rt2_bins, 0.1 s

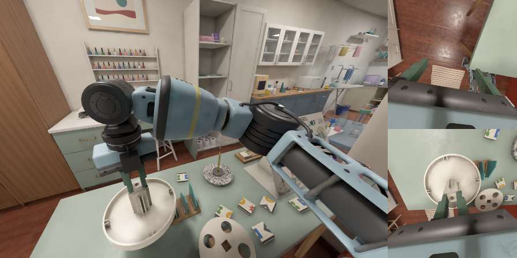R 478 13 215, 0 0 -100, 18 -98 0, 20. L 344 429 170, 1 0 -100, 0 -100 0, 110. Base. Camera 214 -34 478, 83 -33 -44, -37 -93 0

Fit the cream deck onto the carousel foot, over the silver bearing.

0 140 110 131 128 128 122 254 128 128 128 128 128 128 0 128 128 128
